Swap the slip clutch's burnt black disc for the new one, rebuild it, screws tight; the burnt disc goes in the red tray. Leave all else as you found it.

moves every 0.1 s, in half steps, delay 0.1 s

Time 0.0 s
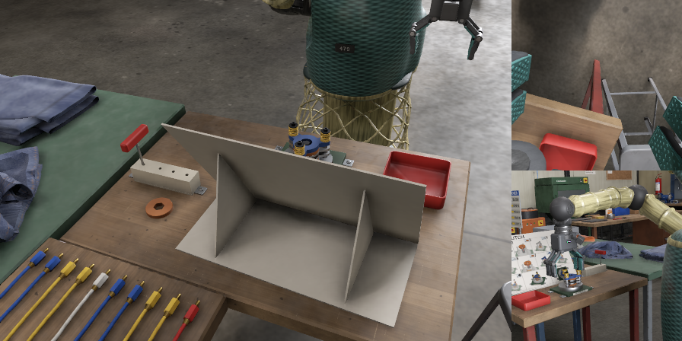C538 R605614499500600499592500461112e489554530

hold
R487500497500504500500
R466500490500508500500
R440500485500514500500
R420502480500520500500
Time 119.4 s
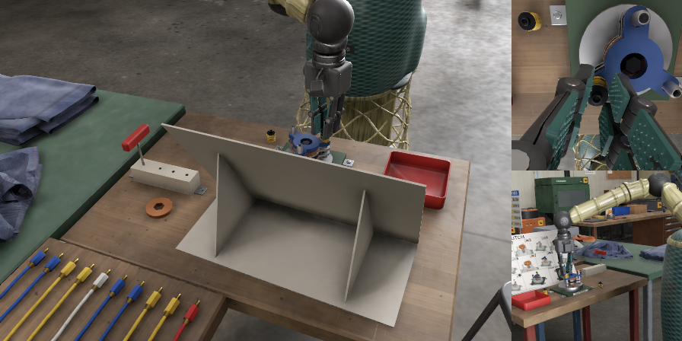C538 R533632457499600499413500549017e464544550

R501502502502390499500
R501502502502390499500
R501502502502390499500
R501502502501392498500
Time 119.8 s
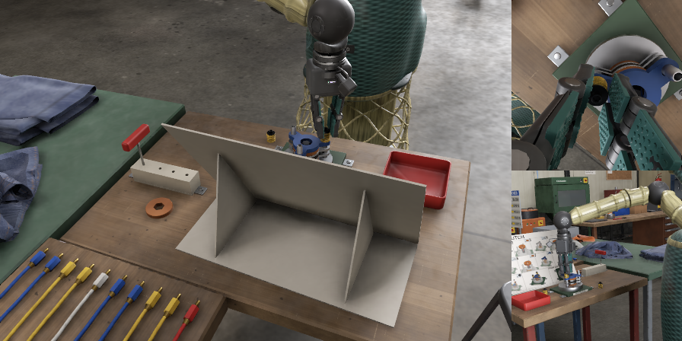C538 R533632457499600499405499468017e457554548

R501502502501394498500
R501502502502394499500
R501502502500396500500
R501502502500396500500
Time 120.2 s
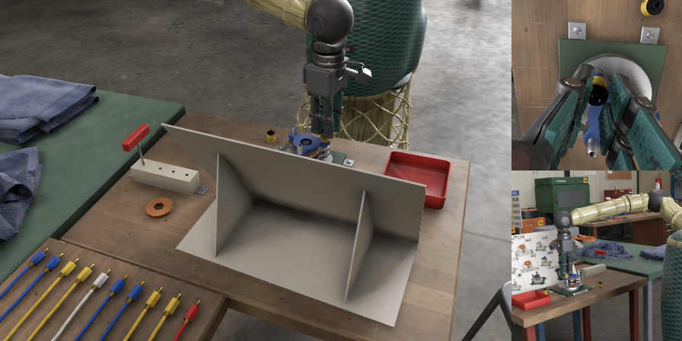C538 R533632457499600499457499410017e452562546

R501502502502394499500
R500502500502394499500
R500502500502396499500
R500502500500394500500
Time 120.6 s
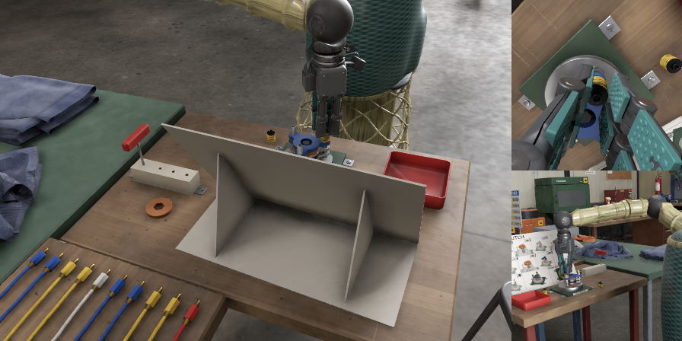C538 R533632457500600499534499406017e449570544

R500502500500394500500
R500502500500396500500
R500502500500396500500
R500502500501394502500
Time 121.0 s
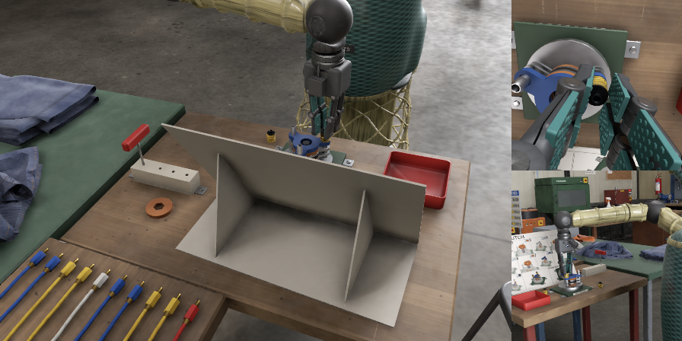C538 R532632457500600499591499458017e447576542

R500502500501396502500
R500502500500414500500
R500502500500452500500
hold
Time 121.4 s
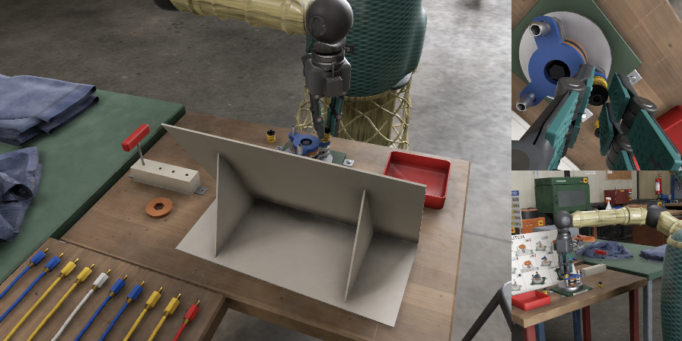C538 R532632457500600499596500527017e447581541

hold
R500502500500500500510
R500502500500500500509
hold
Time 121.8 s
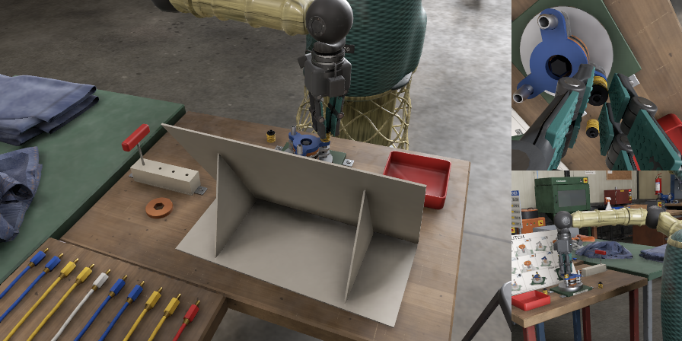C538 R532632457500600499596500527027e447581541

hold
R500498500500502500500
R500498500500534500500
R500500500500578500500
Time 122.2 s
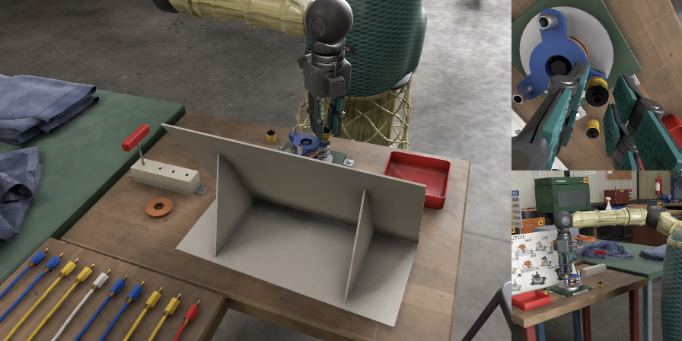C538 R532632457500600499597500523026e447580541

R502500501500600500500
R502498501500604500500e505478505
R500498500500604500500
R500500500500602500500
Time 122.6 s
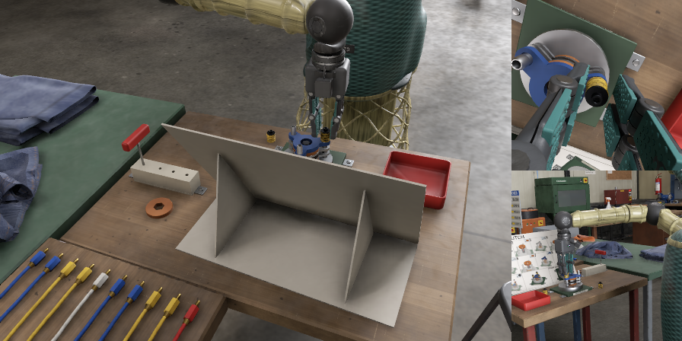C538 R533632457500600499587500451026e448575542

R502498499500602500500
R502500499500604500500
R500498500499604498500
R498498501499604498500
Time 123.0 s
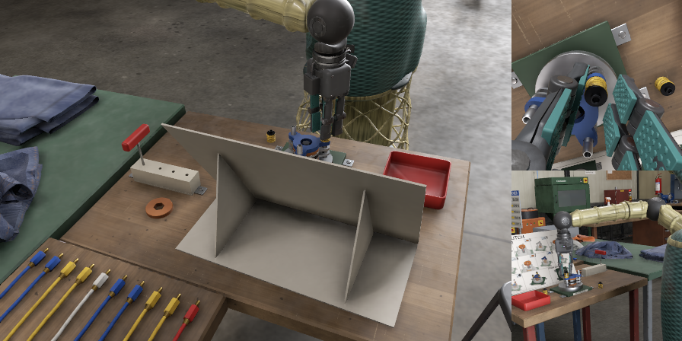C538 R533632457500600499527500404026e451568544

R498498501500604500500
R502500499500604500500
R502500501500604500500
R501498502500604500500
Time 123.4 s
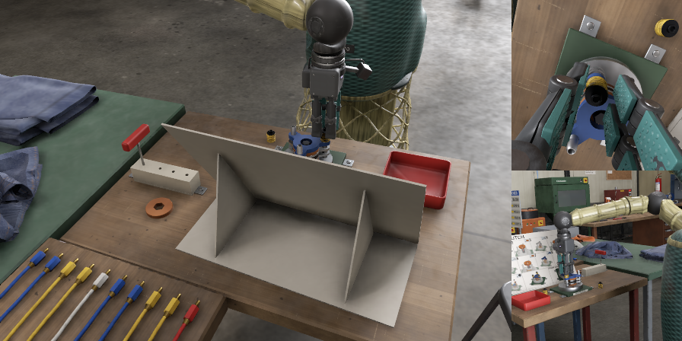C538 R533632457500600499441499419026e454560546

R500498500500604500500
R500498500498606501500
R500500500498608501500
R500498500500608500500
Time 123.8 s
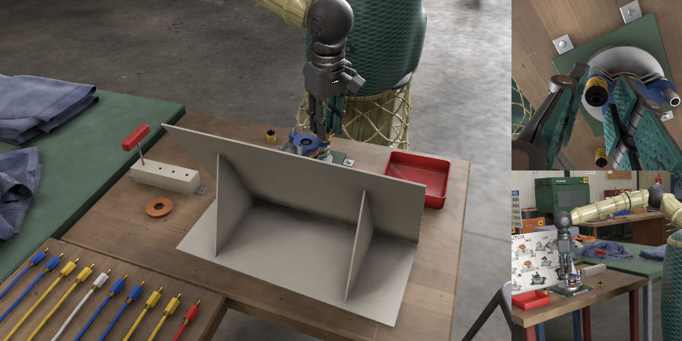C538 R533632457500600499403500476026e459550549

R502498499500610500500
R502500499500608500500
R501498502500608500500
R500498500500608500500
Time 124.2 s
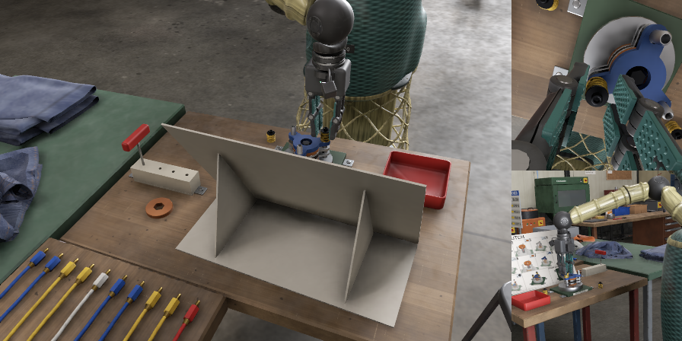C538 R533632457500600500423500564026e467541551

R500498500500610500500
R500500500500610500500
R500498500498610501500
R500498500498608501500
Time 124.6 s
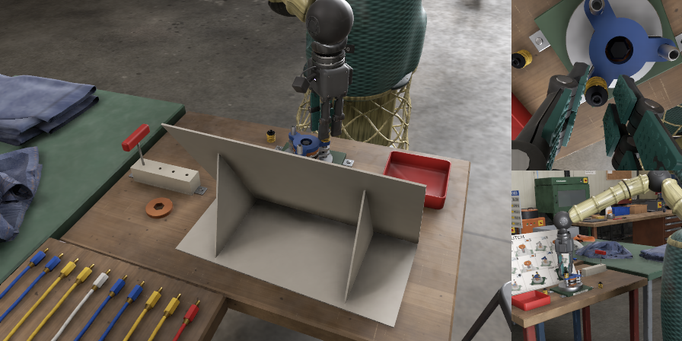C538 R533632457500600500486500599026e478531554

R502498499500608500500
R500498500500608500500
R500498500500598500500
R501498502500558500500
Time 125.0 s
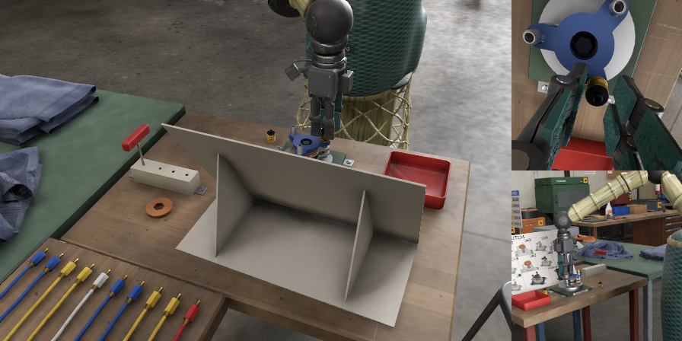C538 R533632457500600499569500572026e491522557

R500500500
R498502499500502500500
R500500500500500500474
hold
